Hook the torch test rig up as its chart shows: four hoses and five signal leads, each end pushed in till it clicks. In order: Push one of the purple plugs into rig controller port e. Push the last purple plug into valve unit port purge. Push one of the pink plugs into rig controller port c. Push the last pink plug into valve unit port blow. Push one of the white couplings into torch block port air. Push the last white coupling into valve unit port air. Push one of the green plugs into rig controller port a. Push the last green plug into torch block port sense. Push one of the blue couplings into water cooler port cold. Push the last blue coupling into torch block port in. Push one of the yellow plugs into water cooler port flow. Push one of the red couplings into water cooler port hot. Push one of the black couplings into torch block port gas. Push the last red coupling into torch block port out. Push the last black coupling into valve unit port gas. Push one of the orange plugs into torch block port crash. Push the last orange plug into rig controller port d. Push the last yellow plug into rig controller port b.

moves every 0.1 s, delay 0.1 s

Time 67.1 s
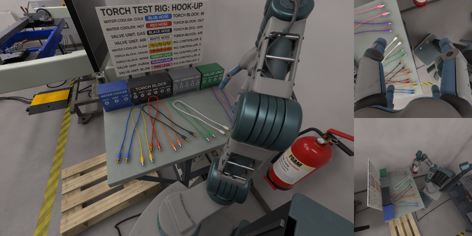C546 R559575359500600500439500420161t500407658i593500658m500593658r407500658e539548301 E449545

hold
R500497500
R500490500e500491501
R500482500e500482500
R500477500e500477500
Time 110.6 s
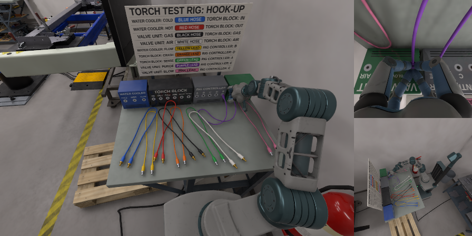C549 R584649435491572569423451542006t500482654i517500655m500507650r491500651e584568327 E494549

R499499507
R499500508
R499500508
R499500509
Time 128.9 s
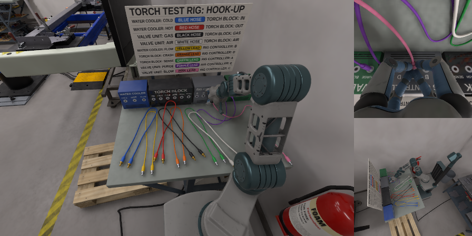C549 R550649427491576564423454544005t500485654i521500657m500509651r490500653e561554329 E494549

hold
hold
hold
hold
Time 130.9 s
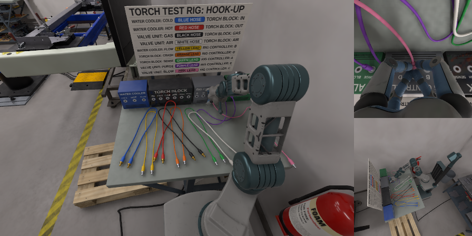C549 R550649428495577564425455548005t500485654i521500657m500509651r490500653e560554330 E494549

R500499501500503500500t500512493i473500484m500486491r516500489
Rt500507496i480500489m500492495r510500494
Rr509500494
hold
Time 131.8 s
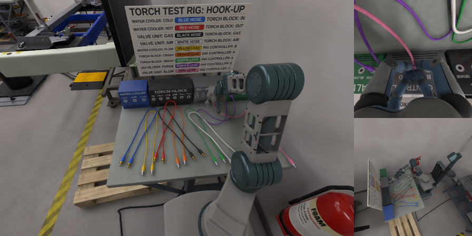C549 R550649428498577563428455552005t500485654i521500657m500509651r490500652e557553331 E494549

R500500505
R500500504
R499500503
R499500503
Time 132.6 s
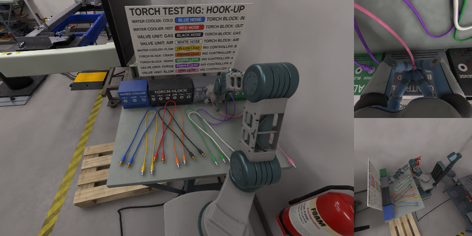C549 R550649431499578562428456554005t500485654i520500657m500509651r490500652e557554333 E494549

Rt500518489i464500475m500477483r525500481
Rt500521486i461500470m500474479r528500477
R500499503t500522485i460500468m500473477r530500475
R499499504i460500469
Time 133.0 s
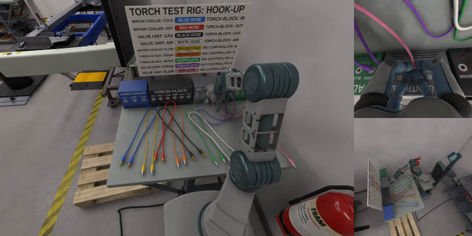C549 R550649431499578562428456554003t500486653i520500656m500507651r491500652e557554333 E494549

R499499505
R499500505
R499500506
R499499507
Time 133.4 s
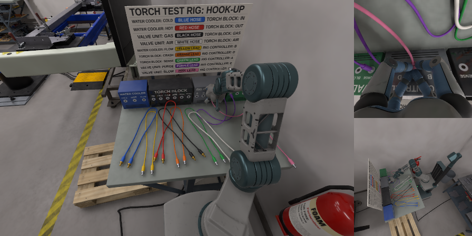C549 R550649431499579562428457554002t500486653i520500656m500507650r491500652e557555334 E494549

R498499508
R498499508
R499499509
R499500508
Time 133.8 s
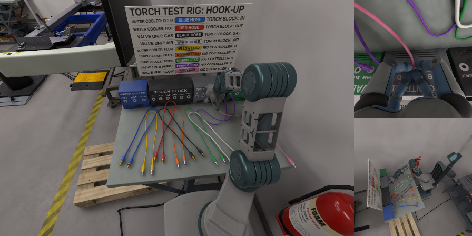C549 R550649432499579562428457554002t500486653i520500656m500507650r491500652e556555335 E494549

R499499507
hold
hold
R499499503t500511493i478500487m500486490r516500489
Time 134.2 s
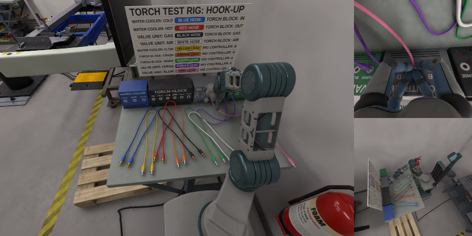C549 R550649433499579561428457554002t500486653i520500656m500507650r491500652e556555335 E494549

R499499500t500500499i499500500m500501500r500500499
R499499498t500498500i502500500m500502500r498500500
R500498495t500497500i503500500m500503500r497500500
R502491491
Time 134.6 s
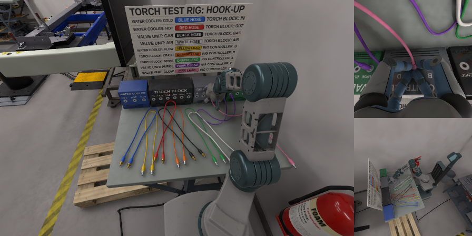C549 R550648432499578562428456553008t500483653i522500657m500510651r488500653e556555334 E494549

R505483487
R513476478498503502500t500497501m500506502r495500501
R521474468496507504500t500495503i502500501m500510504r492500503
R527476462491515509500t500494503m500511505r490500504
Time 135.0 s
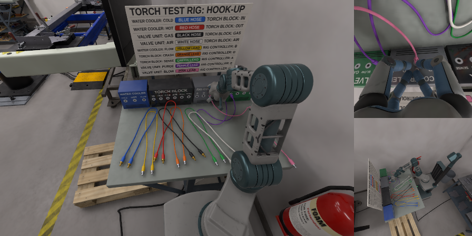C549 R554641425499579561430456556014t500481654i524500656m500514652r484500653e559551326 E494549

R530481461487524513500t500495503i502500501m500509504
R531487462485529514500m500506503r495500503
R531490464485531513500t500498501
R531492464485532512500i501500500m500502501r498500501
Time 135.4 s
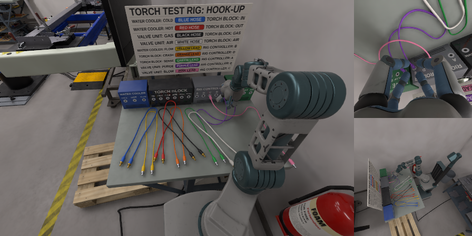C549 R567634408503589546462458583030t500475657i525500657m500524657r476500657e563548313 E494549

R531494465485532510500t500499500
R531497465485533508500m500501500r499500500
R532498465486534506500
R532499465486534504500
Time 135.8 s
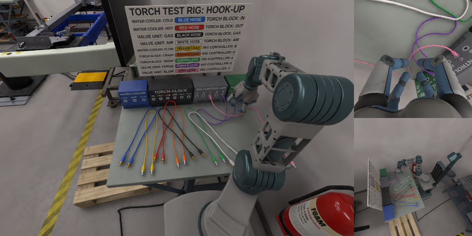C549 R580632393507597524510475596033t500474657i526500657m500526657r474500658e564547309 E494549

R532500465486534502500
R531501465487535500500
R531502465487535498500
R532504465487534496500
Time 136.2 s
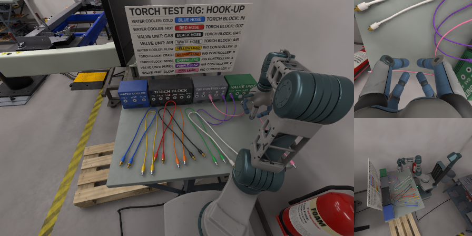C549 R594632378511599501556493582033t500474657i526500657m500526657r474500658e565548311 E494549

R532505466487534495500
R531506466488534492500
R531507465488534490500
R531508465488534488500
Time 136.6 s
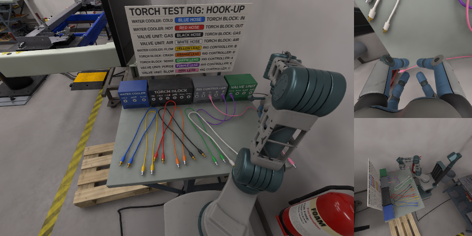C549 R607633363514597478588498547033t500474657i526500657m500526657r474500658e568549318 E494549

R532510466488533486500
R532511466488532484500
R531513466488531483500
R531515466488530481500
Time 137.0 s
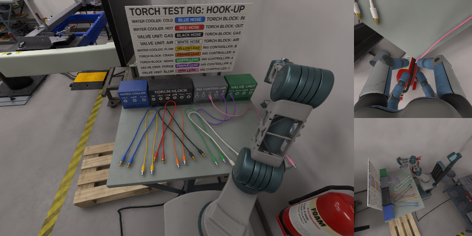C549 R621637348517588456598483503033t500474657i526500657m500526657r474500658e573554328 E494549

R531518466488528480500
R530523467490522483500
R528527470493516487500
R520526479496508492500e520511501
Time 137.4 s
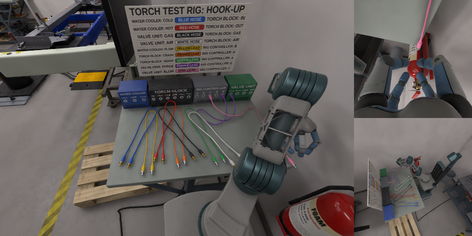C549 R634645334518576438586458472033t500474657i526500657m500526657r474500658e582562338 E494549

R510522489499503496500e512506498
R504512495
R501504499
hold
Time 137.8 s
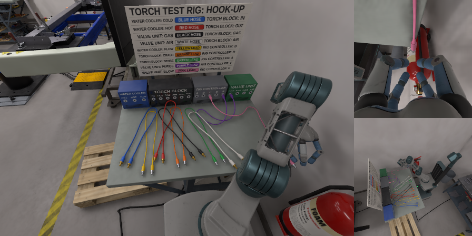C549 R638653330518574435582452469033t500474657i526500657m500526657r474500658e588566339 E494549

hold
hold
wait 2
R499505504498500500500
R498512508497501499500
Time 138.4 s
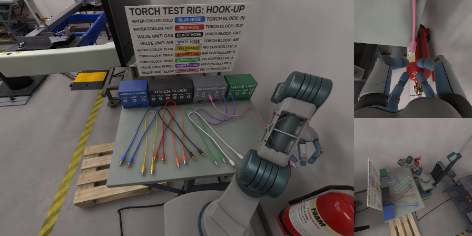C549 R639653330519574435582452469033t500474657i526500657m500526657r474500658e588565339 E494549

R498517510496502499500
R498519509495502499500
R499518506
R499515504
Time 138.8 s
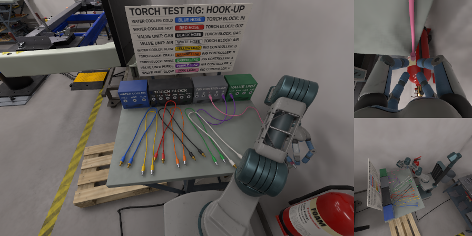C549 R637660334518570430581449470033t500474657i526500657m500526657r474500658e589573346 E494549

R499510501
R500506500
R500503500
R501502500t500498501
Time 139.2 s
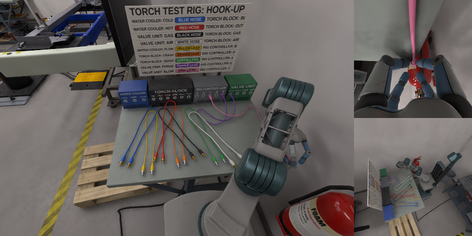C549 R637664334518569430581449470031t500476656i526500657m500526657r474500658e590576348 E494549

hold
Rt500496502
hold
Rt500495502
Rt500494502
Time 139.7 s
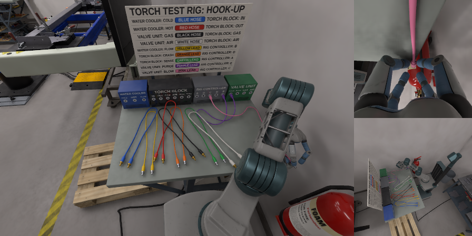C549 R637664334518570430581449470031t500476656i526500657m500526657r474500658e590576348 E494549

R501502500t500509501i489500500m500489500r512500500
R501503500
Rt500507501i492500500m500492500r508500500
Rt500506495i484500490m500488492r513500491
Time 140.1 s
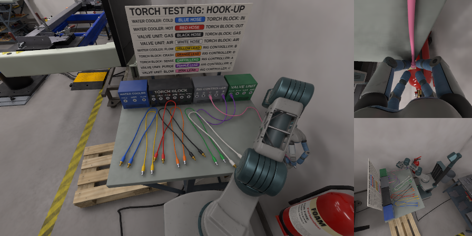C549 R637664334518570430581449470019t500482658i522500659m500519658r481500658e590576348 E494549

Rt500517487i468500477m500474480r526500479
Rt500523482i460500469m500468473r532500472
Rt500521485i464500473m500475480r525500480
R500498500t500514491i471500481m500483488r516500488
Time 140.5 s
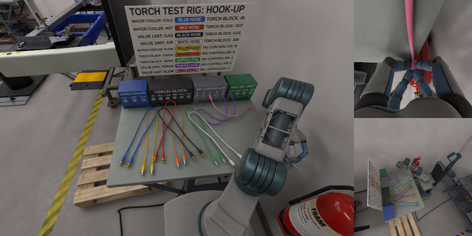C549 R637664334518570430581449470006t500484655i520500657m500509651r492500651e590576348 E494549

R499490502t500509495i478500487m500491494r509500494
R497480506501498502500t500506497i481500489m500494496r506500496
R493472514504491509500
R489469521507483516500t500509495i478500487m500491494r509500494
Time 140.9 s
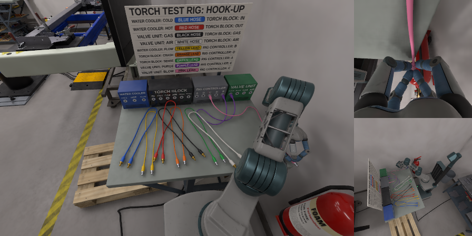C549 R637660335518570431582450471008t500484654i521500657m500510652r491500651e589575348 E494549

R487471525510477520500t500512494i474500484m500486491r514500491
R486476526511474521500t500515492i470500481m500482488r518500488
R486481527512472520500t500518490i466500477m500479485r521500485
R486483529512471519500t500520488i462500473m500475481r524500481
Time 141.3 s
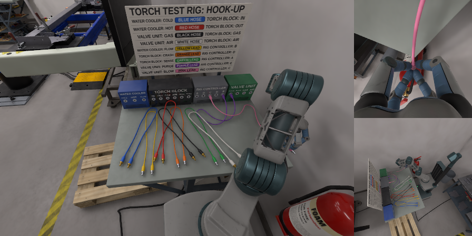C549 R632649346517583446597477495007t500484654i521500656m500510651r491500651e583563339 E494549

R486485530513470517500t500522485i459500468m500472477r527500477
R486487531513469515500r527500478
R485489531514468513500t500521486e497486471
R485490532514468512500m500473478
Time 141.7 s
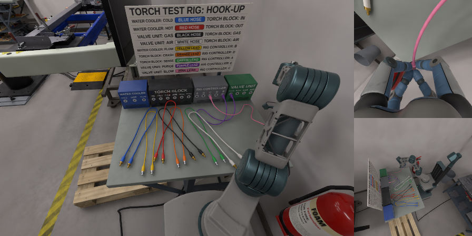C549 R625643359513594468593499536005t500486653i521500656m500509651r492500650e579555329 E494549

R486491531514467510500
R486492532515466508500
R485494533516466506500
R486495533516467504500
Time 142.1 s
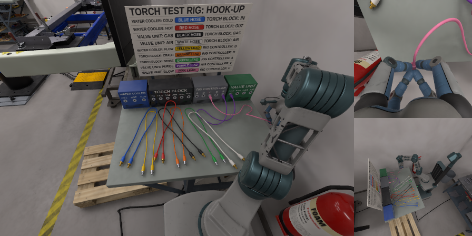C549 R618639373509599492565500576005t500486653i521500656m500509651r492500650e578552319 E494549

R486497533516466501500
R485498533517466499500
R485499533517467497500
R486500534517467496500
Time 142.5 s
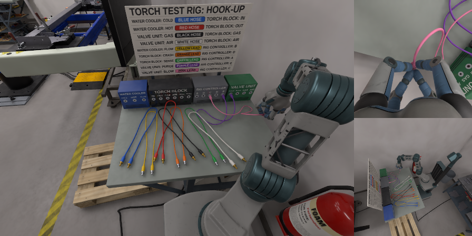C549 R612637387504598518521482596004t500486652i521500656m500509651r492500650e579550314 E494549

R487502535518468494500
R487503534519468491500
R487505533519469489500
R487506534519470487500
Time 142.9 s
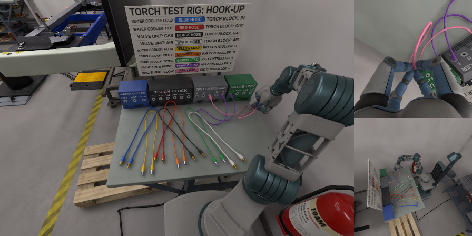C549 R605638402498591542473459587004t500486652i521500656m500509651r492500650e581551314 E494549

R488509535519472485500
R488511537518474485500
R488517541515481488500
R489521543510488491500
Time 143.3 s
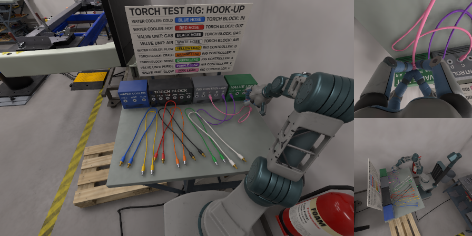C549 R600640417493577563433450554004t500486652i521500656m500509651r492500650e584554319 E494549

R492520536506494495500
R495516524
R499509511
R500504504
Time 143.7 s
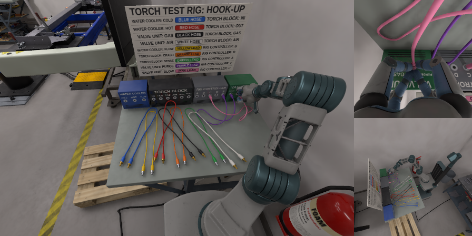C549 R596648432491572569423451541004t500486652i521500656m500509651r492500650e585560331 E494549

Rt500516491i465500475m500479484r521500484
Rt500511494i472500482m500485490r514500490
Rt500506498i480500489m500493496r507500496
Rt500505498m500494496r506500496
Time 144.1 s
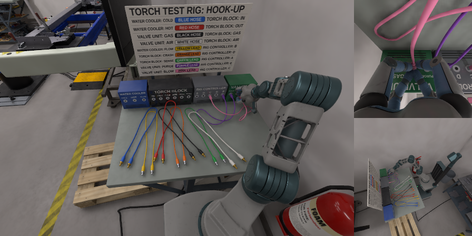C549 R596649433491571569423451541005t500485653i521500657m500509651r492500651e585561332 E494549

Ri480500489
hold
hold
R500500501498504500500
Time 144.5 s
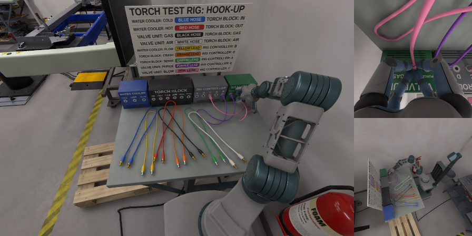C549 R596649433491571570423451541008t500484654i522500657m500511652r491500651e585561332 E494549

R500500502497508500500
Rt500508496i478500488m500490494r509500495
Rt500507497i480500489m500492496r507500496
R501499500500501499500
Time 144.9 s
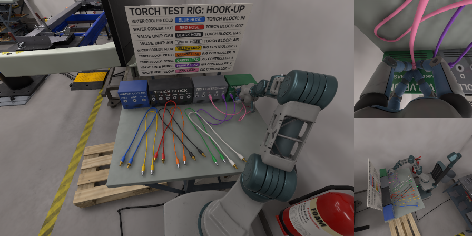C549 R596649433496573568426452547008t500484654i522500657m500510651r491500651e583560332 E494549

R500499500
R498500500500500500500
R500500500
hold
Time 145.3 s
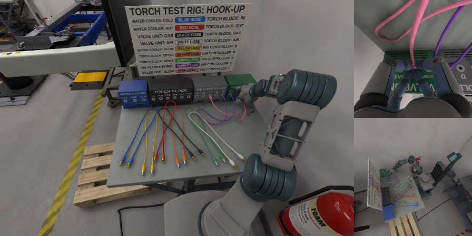C549 R596649433497573568426452548008t500484654i522500657m500510652r491500651e582560332 E494549

hold
hold
R500500501
R500499502
R500499504
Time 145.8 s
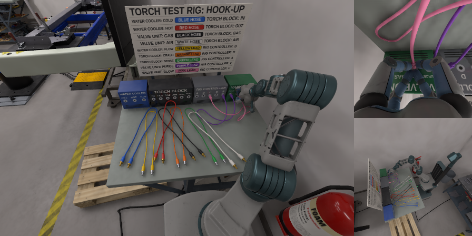C549 R596649434497573568427452548008t500484654i522500657m500510652r491500651e582560333 E494549

R499500505
R499501504
R499500504
R500499503
